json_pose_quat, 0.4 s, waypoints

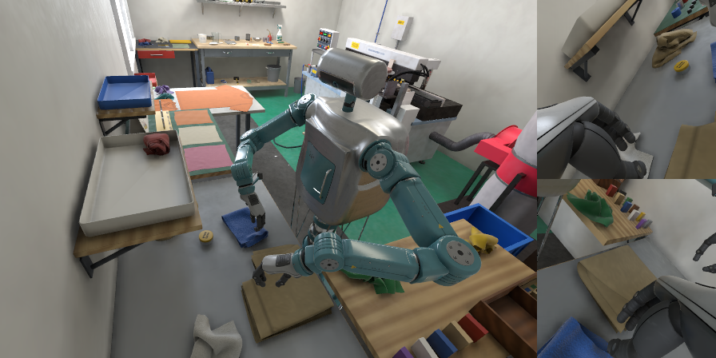R 391 36 107, 1 0 -100, -15 99 0, 24, tips 15 27 124, 21 66 126, 4 66 125. L 460 340 202, 8 -5 -100, -85 52 -9, 26, tips 15 -26 124, 21 -68 126, 4 -67 125. Base. Camera 666 693 860, -35 -73 -59, -92 38 7
{"right": {"position": [0.391, 0.036, 0.107], "rotation": [0.003, -0.076, 0.997, -0.002], "gripper": 0.024, "thumb": [0.015, 0.027, 0.124], "index": [0.021, 0.066, 0.126], "middle": [0.004, 0.066, 0.125]}, "left": {"position": [0.460, 0.340, 0.202], "rotation": [0.021, -0.490, 0.870, -0.039], "gripper": 0.026, "thumb": [0.015, -0.026, 0.124], "index": [0.021, -0.068, 0.126], "middle": [0.004, -0.067, 0.125]}, "base": [0.000, 0.000, 0.000]}

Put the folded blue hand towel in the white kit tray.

{"right": {"position": [0.416, -0.117, 0.079], "rotation": [-0.003, -0.072, 0.997, 0.038], "gripper": 0.046, "thumb": [0.015, 0.016, 0.124], "index": [0.021, 0.078, 0.126], "middle": [0.004, 0.077, 0.125]}, "left": {"position": [0.460, 0.339, 0.203], "gripper": 0.027, "middle": [0.004, -0.068, 0.125]}}
